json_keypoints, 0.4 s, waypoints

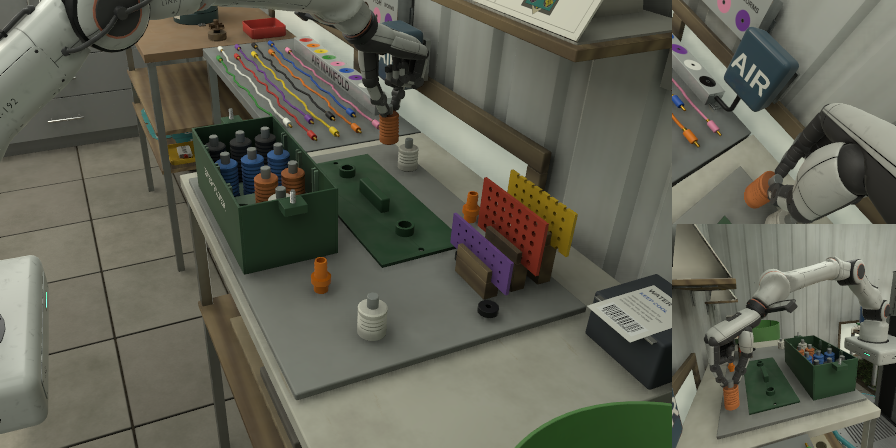R 857 372 128, 13 4 -99, 93 35 14, 0, tips 21 50 176, 23 81 178, 9 62 91, -14 58 81, -31 59 73. Base. Camera 321 -763 612, 30 80 -52, 94 -35 0
{"arm": {"points": [841.2, 367.1, 247.0, 847.6, 368.2, 126.8, 866.3, 375.3, 129.5], "thumb": [21.5, 50.3, 176.3], "index": [22.9, 81.1, 177.5], "middle": [9.5, 62.3, 91.1], "ring": [-14.3, 58.4, 80.9], "little": [-30.7, 58.6, 72.8]}, "base": [0.0, 0.0, 0.000]}

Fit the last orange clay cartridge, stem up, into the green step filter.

{"arm": {"points": [766.6, 320.1, 291.6, 771.6, 323.3, 171.3, 788.0, 335.0, 174.0], "thumb": [22.4, 61.7, 173.2], "index": [24.4, 71.5, 174.3], "middle": [9.5, 64.5, 88.7], "ring": [-14.3, 60.4, 79.9], "little": [-30.1, 58.5, 72.4]}, "base": [-0.1, 0.0, 0.000]}
